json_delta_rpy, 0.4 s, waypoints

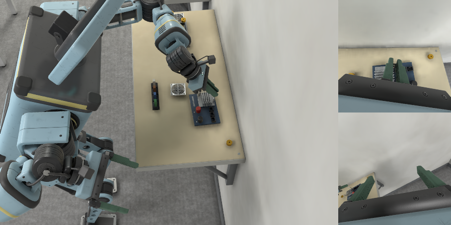R 289 -451 342, 85 -15 -51, -25 -96 -13, 110. L 594 21 96, 62 -17 -77, -25 -97 0, 9. Base. Camera 386 -881 1272, 2 57 -82, 100 -8 -3

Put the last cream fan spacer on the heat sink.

{"right": {"position": {"x": -0.1, "y": -0.1, "z": -0.1}}, "left": {"position": {"x": 2.1, "y": 1.0, "z": -8.5}, "rotation": {"roll": 0.0, "pitch": -0.1, "yaw": 0.0}, "grip": 0.00}, "base": {"forward": 0.0, "left": 0.1, "turn_left": 0.0}}
